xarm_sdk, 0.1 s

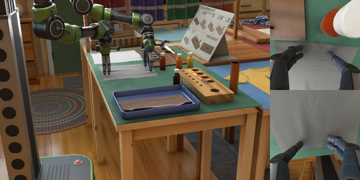R 347 121 820, 0 -1 -100, 6 -100 1, 63, tips 0 -41 145, 12 40 146, -12 40 147. L 581 135 820, -1 2 -100, 6 -100 -2, 64, tips 0 41 146, 12 -40 147, -12 -40 147. Base. Camera 304 -1665 1389, 10 93 -36, 99 -12 -3
right.set_servo_cartesian([346.6, 121.3, 819.8, 179.4, 0.1, 3.4])
right.set_gripper_position(427)
right.move_thumb(0.0, -40.7, 145.3)
right.move_index(11.5, 39.5, 146.5)
right.move_middle(-11.5, 39.8, 146.6)
left.set_servo_cartesian([580.9, 134.9, 820.4, -178.9, 0.4, 3.3])
left.set_gripper_position(429)
left.move_thumb(0.0, 41.0, 145.6)
left.move_index(11.5, -39.9, 146.6)
left.move_middle(-11.5, -39.6, 146.5)
base.move(0.0, 0.0, 0.0)

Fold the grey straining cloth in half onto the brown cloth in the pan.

right.set_servo_cartesian([346.6, 121.2, 817.2, 179.4, 0.1, 3.4])
right.set_gripper_position(431)
right.move_thumb(0.0, -40.4, 145.3)
right.move_middle(-11.5, 40.3, 146.6)
left.set_servo_cartesian([581.0, 134.9, 817.4, -179.0, 0.4, 3.3])
left.move_thumb(0.0, 40.8, 145.6)
left.move_index(11.5, -40.5, 146.6)
base.move(0.1, -0.1, 0.0)
